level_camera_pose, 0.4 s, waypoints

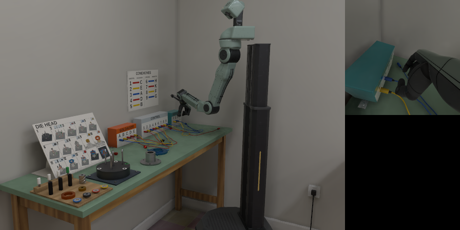R 77 492 2693, -27 94 20, 62 1 78, 13, tips 22 34 128, 24 79 130, 8 52 90, -13 49 80. Base. Camera 586, 0 18 98, 100 0 0
R519623923473594520562501578013t500500500i500500500m500500500r500500500 B500500500

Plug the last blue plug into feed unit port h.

R535632943477594525574500567013
